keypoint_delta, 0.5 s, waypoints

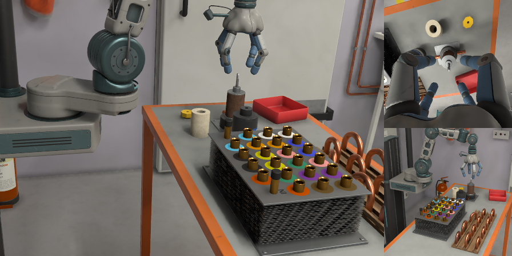R 152 337 1316, 0 100 0, 65 0 76, 81, tips 0 -50 157, 50 0 158, 0 50 157, -50 0 157. Base. Camera 531, 2 38 93, 100 -6 0

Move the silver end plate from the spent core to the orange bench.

R500505502496500497502500504i500500500m500501500r499500500 B500500500
